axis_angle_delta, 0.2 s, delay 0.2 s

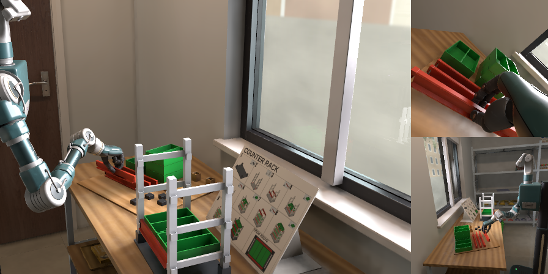R 409 151 86, 21 15 -97, 80 54 26, 5, tips 15 36 124, 24 56 125, 6 57 125, -10 41 57, -21 41 52. Base. Camera 394 -1628 776, 21 93 -30, 98 -21 2

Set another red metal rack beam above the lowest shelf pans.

position: 1.9 -5.1 5.4; rotation: -0.12 0.26 -0.96 2.4; gripper: 0.0; thumb: 0.2 1.6 -0.5; index: -0.2 -0.7 -0.3; middle: 0.0 -0.6 -0.3; ring: 0.0 0.3 -0.2; little: 0.0 0.1 -0.1
